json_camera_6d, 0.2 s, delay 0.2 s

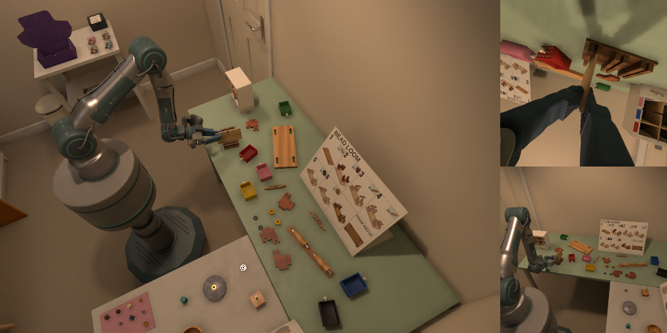R -142 -156 1419, 92 2 38, -22 -79 57, 3. Base. Camera 1164, -10 -56 -82
{"arm": {"position": [-0.142, -0.156, 1.419], "rotation": [-0.310, 0.614, 0.726, -0.222, -0.789, 0.573], "gripper": 0.003}, "base": [0.000, 0.000, 0.000]}

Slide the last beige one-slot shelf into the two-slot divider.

{"arm": {"position": [-0.147, -0.179, 1.386], "rotation": [-0.309, 0.614, 0.726, -0.221, -0.789, 0.573], "gripper": 0.000}, "base": [0.000, 0.000, 0.000]}
